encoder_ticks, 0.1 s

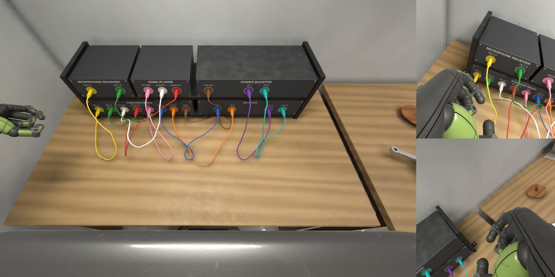R joints 150 107 -105 129 -100 90 -83, 366 -417 443, 54 51 -67, 55 -82 -18, 14, tips 17 26 107, 17 68 107, 6 43 74, -10 41 66, -22 39 59. L joints -22 46 52 118 82 -78 46, 363 423 269, 27 -70 -66, -86 -49 16, 15, tips 17 -26 107, 17 -68 108, 6 -44 74, -10 -40 66, -21 -39 59. Torso joints 445. Base. Head 0 58. Camera 88 0 639, 53 0 -85, 0 -100 0
3755,3264,859,3515,915,3076,1103,14,17,26,107,17,68,107,6,43,74,-10,41,66,-22,39,59,1793,2576,2640,3396,2986,1163,2570,15,17,-26,107,17,-68,108,6,-44,74,-10,-40,66,-21,-39,59,445,0,0,2048,2049,2711

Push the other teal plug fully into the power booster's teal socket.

3719,3267,917,3496,943,3076,1071,14,17,26,107,17,67,107,6,43,74,-10,41,65,-21,39,59,1793,2576,2641,3396,2985,1163,2570,15,17,-25,107,17,-68,108,6,-44,74,-10,-40,66,-21,-39,59,445,0,0,2048,2049,2711
